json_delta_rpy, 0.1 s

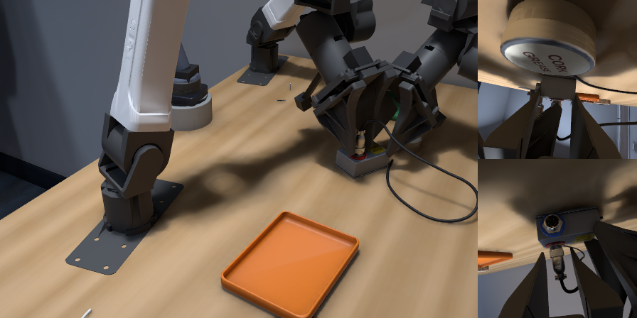R 325 -78 49, 62 -41 -67, 57 82 2, 35. L 357 -34 32, -50 -62 -60, 76 -65 3, 44. Camera 374 -735 409, -29 80 -52, 94 34 0

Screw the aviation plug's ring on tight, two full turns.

{"right": {"position": {"x": 0.2, "y": 0.7, "z": -0.1}, "rotation": {"roll": 0.1, "pitch": 0.0, "yaw": 0.2}}, "left": {"grip": 0.46}}
